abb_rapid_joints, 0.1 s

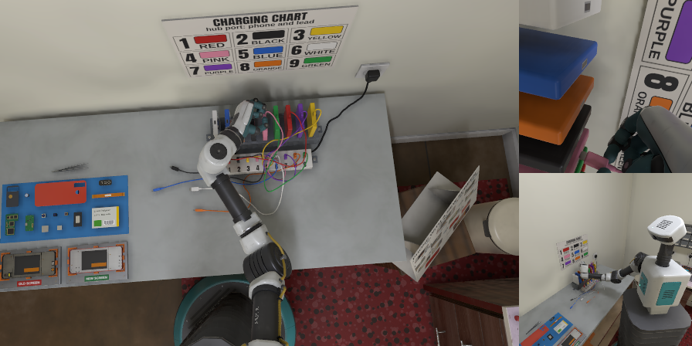R joints 23 29 67 -41 -71 13, 448 -636 1011, -44 -75 -50, 84 -54 8, 0, tips 19 37 105, 18 58 107, 6 45 63, -10 43 56, -22 42 51. Torso joints 430. Base. Camera 206 -383 2091, 13 -11 -99, -69 -72 -1
MoveAbsJ [23.4,29.3,66.5,-40.6,-71.4,12.7], vmax, fine, tool0;
g_MoveTo 0.0;
Set_thumb [19.0,36.5,105.5];
Set_index [18.4,58.1,106.8];
Set_middle [6.4,44.9,62.8];
Set_ring [-9.7,42.6,55.7];
Set_little [-21.9,41.7,50.7];
Set_torso [430.3];
Set_base [0.0,0.0,0.0];

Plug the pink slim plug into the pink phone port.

MoveAbsJ [23.2,29.2,66.5,-40.7,-71.4,12.9], vmax, fine, tool0;
Set_thumb [20.7,51.4,97.5];
Set_index [21.4,45.1,99.3];
Set_middle [6.4,44.7,62.9];
Set_ring [-9.8,42.8,55.5];
Set_little [-21.5,41.8,50.7];
Set_base [0.0,0.1,0.0];
